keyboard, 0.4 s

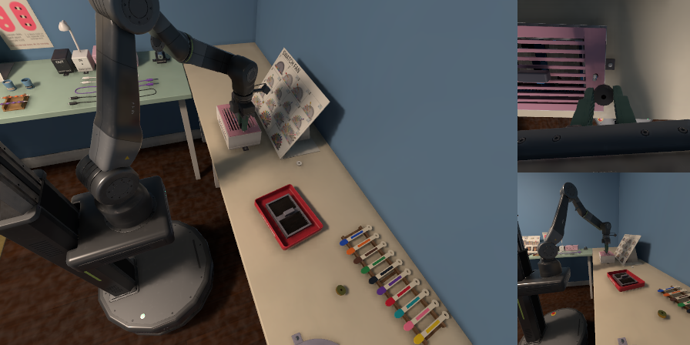R -20 624 732, 1 100 -1, 44 -1 -90, 24. Base. Camera 749, 5 78 62, 100 -7 0

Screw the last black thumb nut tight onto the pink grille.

> d5 f8 w14 q11 x24
